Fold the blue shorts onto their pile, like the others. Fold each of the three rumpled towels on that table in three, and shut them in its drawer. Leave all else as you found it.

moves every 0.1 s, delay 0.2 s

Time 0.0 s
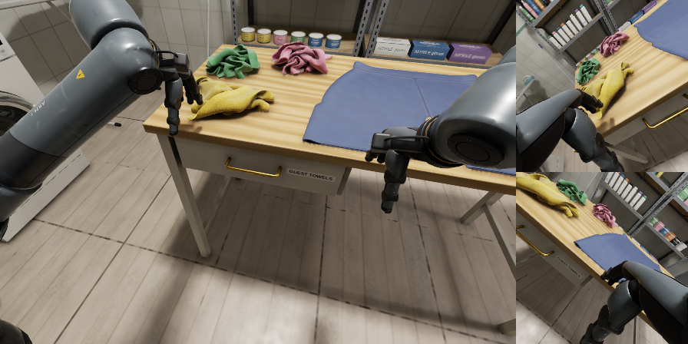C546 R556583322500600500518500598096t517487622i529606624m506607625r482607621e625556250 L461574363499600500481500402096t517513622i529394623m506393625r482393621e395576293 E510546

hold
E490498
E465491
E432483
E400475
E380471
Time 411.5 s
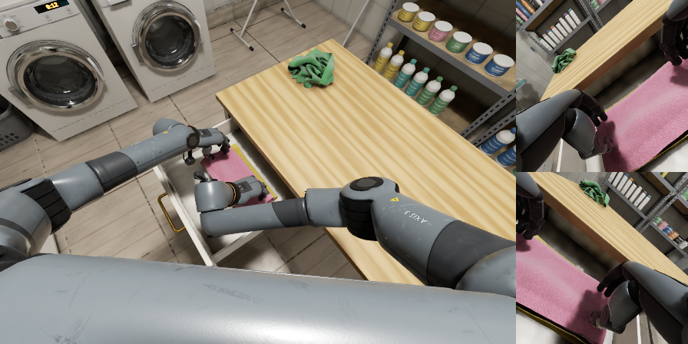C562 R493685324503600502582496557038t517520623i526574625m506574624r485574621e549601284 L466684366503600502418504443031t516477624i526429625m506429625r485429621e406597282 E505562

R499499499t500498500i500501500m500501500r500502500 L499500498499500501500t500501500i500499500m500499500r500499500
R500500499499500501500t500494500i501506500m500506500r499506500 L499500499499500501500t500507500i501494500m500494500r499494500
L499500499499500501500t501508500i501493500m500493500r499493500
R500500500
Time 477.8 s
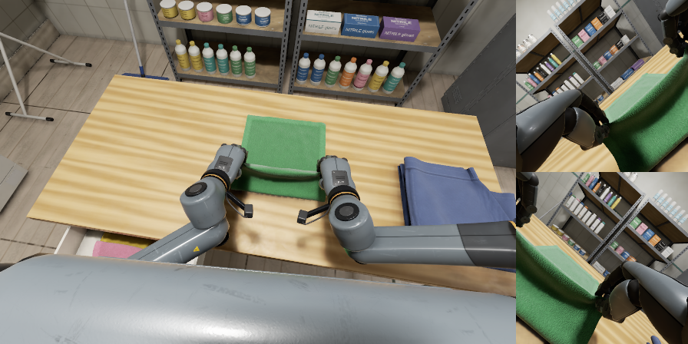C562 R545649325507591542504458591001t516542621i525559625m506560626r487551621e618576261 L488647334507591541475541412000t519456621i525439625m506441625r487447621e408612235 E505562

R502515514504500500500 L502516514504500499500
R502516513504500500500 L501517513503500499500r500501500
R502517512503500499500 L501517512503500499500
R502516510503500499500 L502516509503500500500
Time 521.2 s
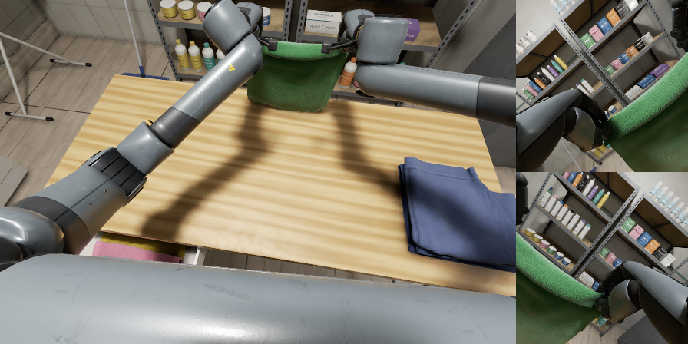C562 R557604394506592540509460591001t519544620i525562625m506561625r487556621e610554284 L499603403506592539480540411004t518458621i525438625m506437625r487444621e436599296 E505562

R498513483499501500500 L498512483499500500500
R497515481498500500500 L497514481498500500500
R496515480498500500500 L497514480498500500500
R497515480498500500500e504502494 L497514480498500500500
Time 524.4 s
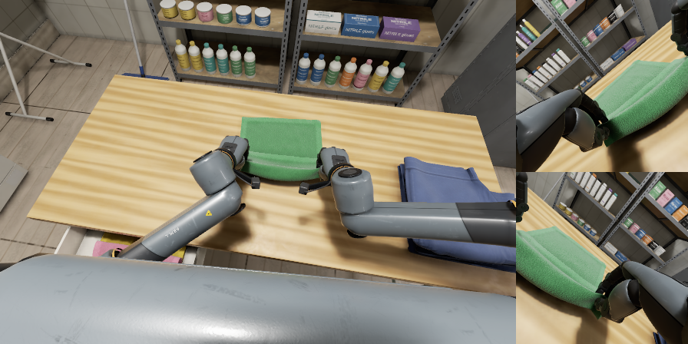C562 R546655329503599515511485598002t519543621i525562625m506561624r487556621e618574264 L488653339503599514479515403004t518459621i525438625m506438625r487445621e416616245 E505562

L500499500500500500500
Rt502520490
L500500500
hold
R499500498499500501500 L500500500499500500500
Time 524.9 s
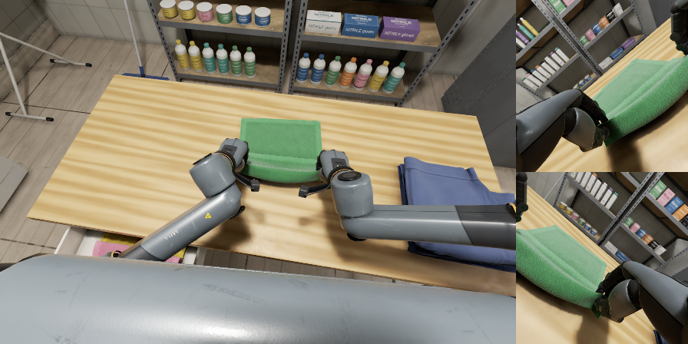C562 R546655328503599514511485598001t519543621i525562625m506560625r487555621e618574264 L488654337502599514479514403004t518459621i525438625m506438625r487445621e416616244 E505562

R499501496498501501500 L500500499498501500500
R499501494497501501500 L499501499498501500500
R498501492496501501500 L499502498497501501500
R498502490495502501500 L499503497496502501500
R498504490495503501500 L499503497495502501500
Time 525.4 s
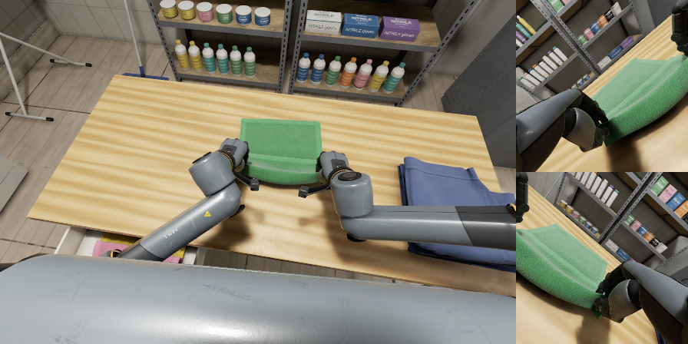C562 R546656326502599512512488599001t519543621i525562625m506560625r487555621e618574263 L488654337502599512478512403004t518459621i525438625m506438625r487445621e416616245 E505562

R498505491495503501500e499500503 L499504497495502501500
R498505491495502501500 L499504497494502501500
R498505491494502501500 L499505497494502501500
R498506491492502501500t502521490 L499506496493502501500t502478490
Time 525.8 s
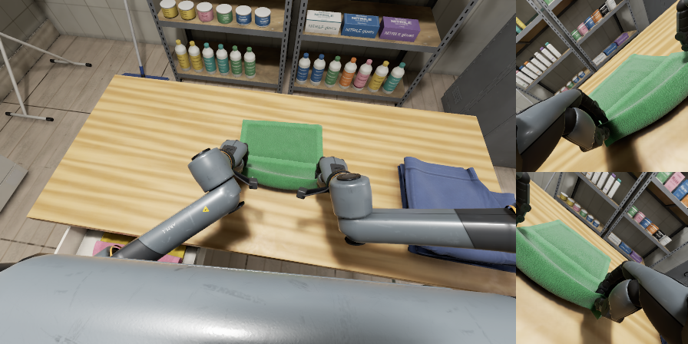C562 R545657322500600504516496599001t519543621i525562625m506560625r487555621e618574264 L487656336501600505475505403004t518459621i525439625m506439624r487445621e415616247 E505562

R498507493492502501500 L499507495492502501500
R498508494492502501500i499483494 L499507496492502501500
R499509494493502501500 L500508496493502501500m500509497
R499509495495501500500m500490496 L500509496495501501500t502477489
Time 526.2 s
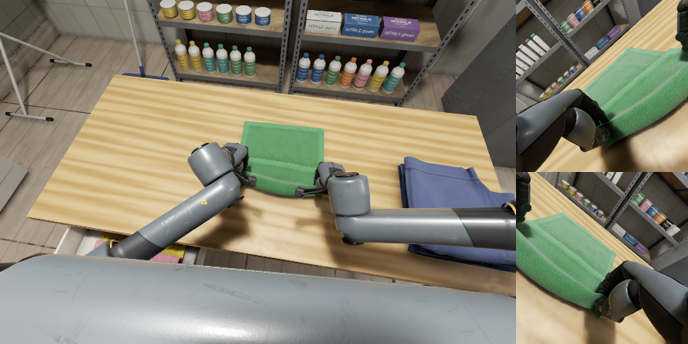C562 R544660318498600494519506598002t519543621i525562625m506560625r487555621e617574265 L487658333499600494473494404004t518459622i525439624m506439624r487445621e415615250 E505562

R499509496497501500500r500499500 L500508496497501500500i499517494
R500508496i499483493 L499507497
R500506497m500490496 L499506498
R500504499 L500505498t503476489i499517493m500509496r500501500
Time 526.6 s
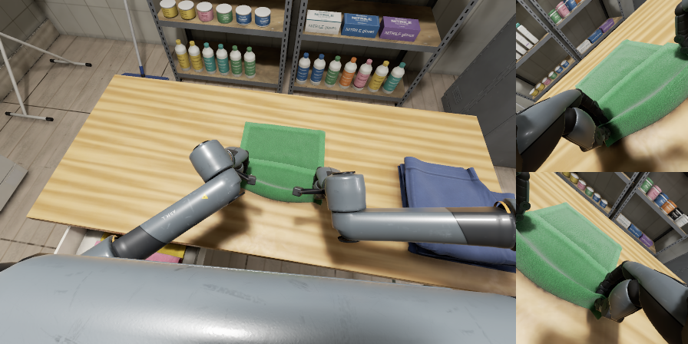C562 R543664316498599486521514597002t518543621i525561625m506560625r487555621e616576265 L487662331498599486471486405004t518460622i525440624m506440624r487445621e415615251 E505562

hold
R500501500t502522489 L500501500
Li499517493
hold
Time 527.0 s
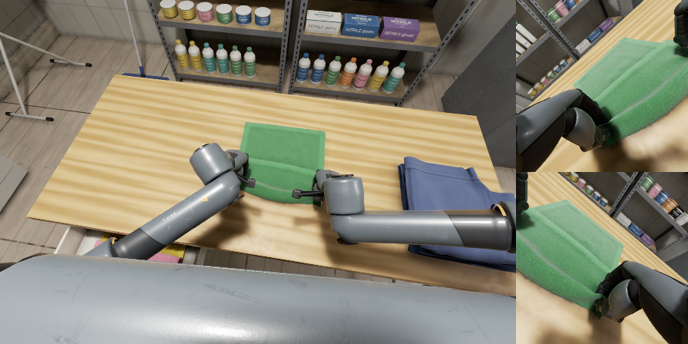C562 R544666315497599486521514597001t518542621i525561625m506559625r487554621e616577265 L487664331498599486470486405004t518460622i525440625m506440624r487446621e415615250 E505562

Rt502519491i499485494m500491496 Lt502479491i499516494m500508497
R500501499t501513495i499488496m500493497 L500500499t501484494i499513496m500506498
R500501498t500511496i499490497m500494497 L499500498t501486495i499511496
R500501497t500506498i499492498m500496498r500502500 L499501498t500491497i499508498m500504499r500498500
R499500497t499496501i500497499m500500499r499506500 L499501498t499501500i500502499m500500499r499494500
R499500497t499489502i500502500m500504500r499508500 L499500497t499508501i500497500m500497500r499492500
R500501497i500501500m500502500 Li500499500m500498500
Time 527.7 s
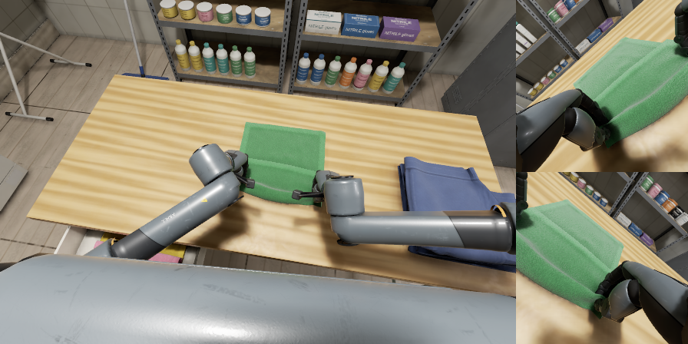C562 R543666314497599486521514597002t518542622i525561625m506559625r487554621e616577265 L486664330498599486470486405004t518461623i525440625m506440625r487446621e415615250 E505562

R500500498t499487501i501507500m500507500r499508500 L500500498t499511500i501494499m500494500r499492500
R500500498t499495500i500503500m500504500r500503500 L500500498t500505500i500498500m500498500r500497500
R500500498t500494500i501509500m500509500r499507500 L499500497t500507500i501493500m500494500r499493500
R500500498t500499500i500505500m500505500r500502500 Lt500502500i500497500m500497500r500497500
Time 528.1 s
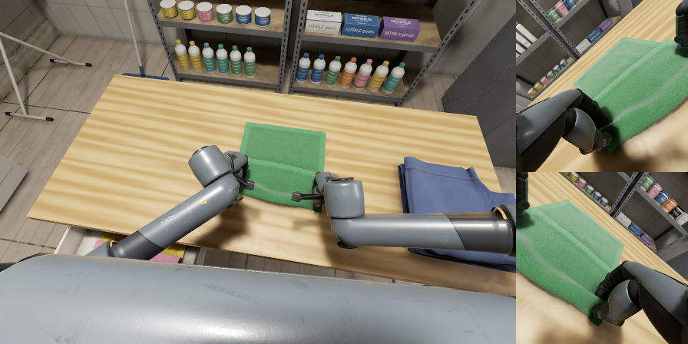C562 R543666313497599486521514597015t517531624i525562625m506562624r486563621e616577265 L486664329498599486470486405015t517469624i525437625m506437625r486437621e415615249 E505562

R499501497t500494500i501510500m500510500r499507500 L500500498t500506500i501494500m500493500r499493500
R499501497t500497500i501506500m500506500r500503500 L500500498t500502500i500498500m500497500r500498500
Rt500492500i501510500m500510500r499507500 L499500498t500506500i501494500m500493500r499494500
R500501498t500495500i501506500m500506501r500503500 L499500498t500502500i500498500m500498500r500498500
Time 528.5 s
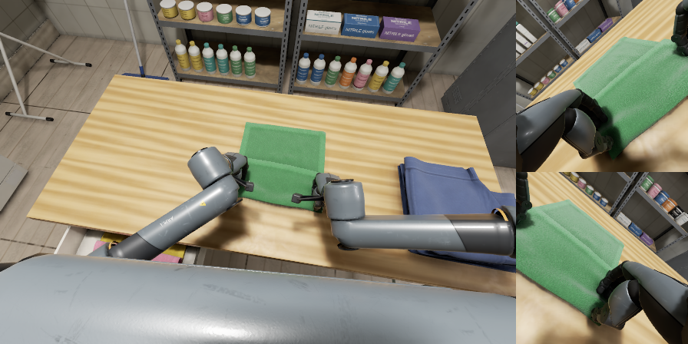C562 R543666312497599486521514597028t517526624i526570624m506570624r486568621e616577264 L486664329498599486470486405026t517475623i525432625m506432624r485431621e414615248 E505562

R500501498t500492500i501509500m500509501r499506500e500498501 L499500498t500507500i501493500m500493500r499493500
R500500498t500496500e500498502 L499500498500500501500t500503500i500498500m500498500r500498500
R500501498t500495500i501509500m500509500r499506500 L500500498t500507500i501493500m500493500r499493500
R500501498500500500500 L500500498m500494500
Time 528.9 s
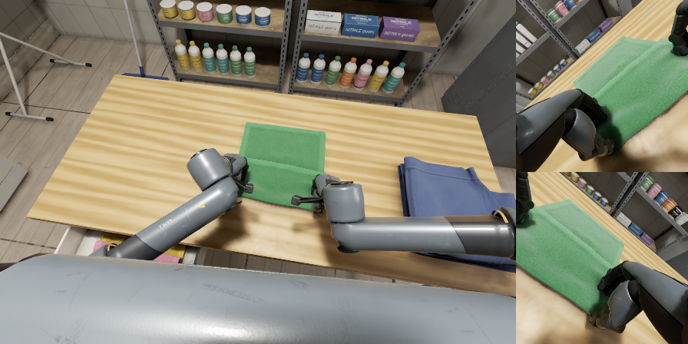C562 R543666311497599486521514597043t517519624i526578624m506578624r485574621e616577264 L486664328498599486470486405036t517479623i526427625m506427624r485426621e414615247 E505562

Li500495500
R500501500500500500500i500503500m500502500 Lm500496500
Ri500501500
Ri500499500m500499501
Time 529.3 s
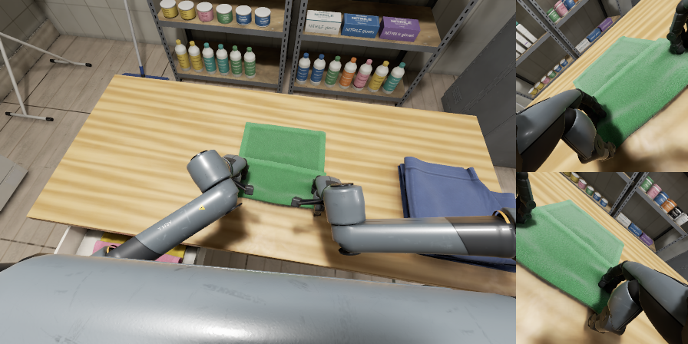C562 R543665310498599486521514597054t516514624i527584624m506585624r484580621e616577264 L485664327497599486471486405049t516486623i526421625m506420624r484420621e414615247 E505562

Rm500498501
Ri500498500m500498501 Lm500500501
Rm500497501
Ri500497501 Lm500501501
R499497500m500497500 L500496500500499500500
R499492500500500500500i500497501 L500492501501499500500
R500488503501500500500i500498500m500498500 L500488502501499499500
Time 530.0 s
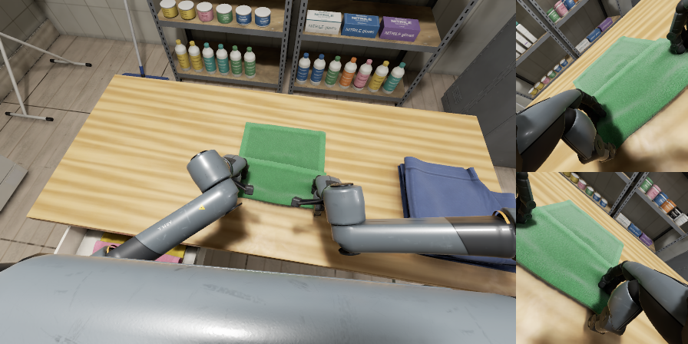C562 R543665311498599487521513597052t516514624i527582624m506582625r484580621e616577264 L485664327497599486471486405050t516486623i527420625m506419625r484420621e414615247 E505562

R500486506t500501500i500498500m500498500r500499500 L500486503502498499500t500499500i500501500m500502499r500501500
R501487510502499500500m500499500 L501488507502498500500
R502491515m500499500 L502491512502498500500i500502500r500502500
R502493520502499500500t500501500r500499500 L504493517502498500500t501497500m500501500
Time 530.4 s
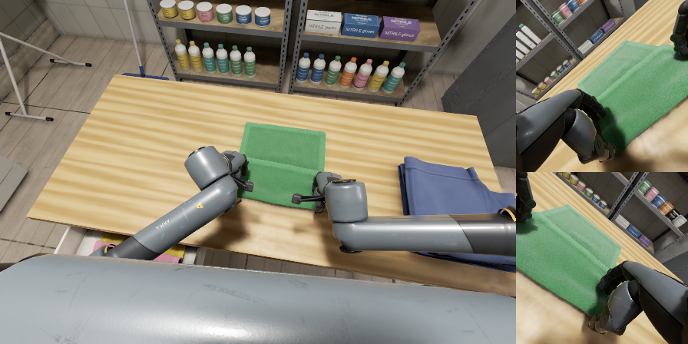C562 R543661312498599487521513597049t516514624i526579625m506580625r484580621e617575264 L485659327498599488473488405050t516486623i527420625m506420625r484420621e414615247 E505562

R503494525503499500500t500501500i500499500m500498500r500498500e497494509 L504495521502498500500t500499500
R504495529503499499500t500503500i500497500e496494511 L504495525502498500500t500497500i500501500r500501500
R504496531t500501500i500498500e495496512 L505496527502499499500t500499500m500501500
R504497533502499500500t500502500i500498500m500499500r500499500e495497511 L506497529503499499500t500498500i500502500r500502500
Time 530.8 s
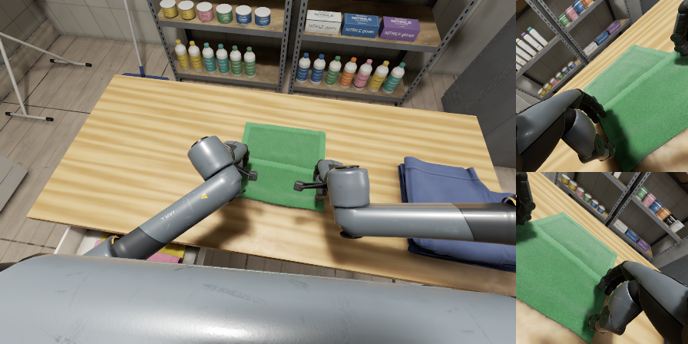C562 R544658319498600490520510598048t517515624i526579625m506579625r485579621e617573266 L487656333499600491475491404047t517485623i526421625m506421624r485421621e417616252 E505562

R504497534503499500500m500499500r500499500e495497511 L505498530503498500500t500499500i500501500r500501500
R504498532503499500500r500499500 L505498528503498500500t500498500i500501500r500502500
R504499530502499500500t500501500i500499500m500498500r500498500 L505499526502498500500t500494500i500503500m500502500r500502500
R504499528502500500500t500502500 L504500526502498500500t500501500i500501500m500500501
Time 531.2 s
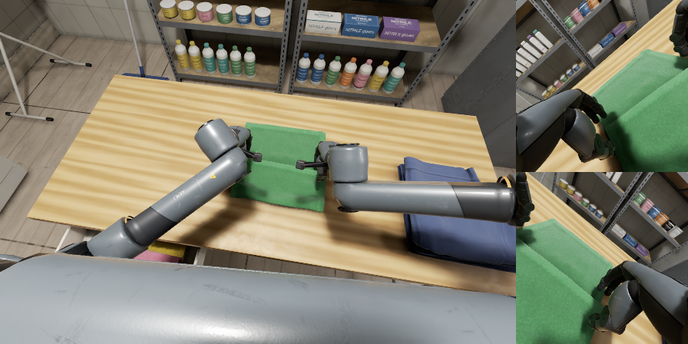C562 R546656335499600494518506598044t517517624i526576625m506577625r485577621e615571271 L489654347499600495478495403044t517483623i526423625m506422624r485423621e421616260 E505562

R504500528502500500500i500498500 L504501525502498499500t500496500i500503500m500502500
R504502527502499499500r500499500 L504502525502499499500t500501500i500501500m500502500r500501500e507496517
R503503527502499500500t500501500m500499500r500499500 L504503525502499500500i500502500r500502500e508495518
R504503527502500500500t500501500r500499500 L504504526502498500500m500502500e510495517
